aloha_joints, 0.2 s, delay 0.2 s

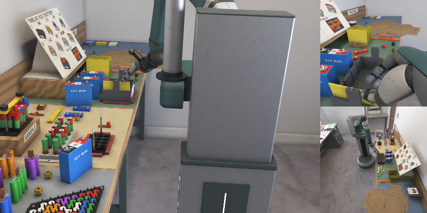R joints -39 50 120 -46 56, 485 387 938, 6 69 -72, 100 -5 3, 14, tips 15 33 124, 21 61 126, 4 61 125. Torso joints 746. Base. Camera -1053 161 1431, 93 4 -37, 6 -100 4
[-0.674, 0.877, 2.088, -0.797, 0.985, 0.14, 0.015, 0.033, 0.124, 0.021, 0.061, 0.126, 0.004, 0.061, 0.125, 0.746, 0.000, 0.000, 0.000]

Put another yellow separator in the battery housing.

[-0.693, 0.867, 1.856, -0.543, 0.982, 0.14, 0.015, 0.032, 0.124, 0.022, 0.062, 0.125, 0.004, 0.061, 0.125, 0.746, 0.000, 0.000, 0.000]
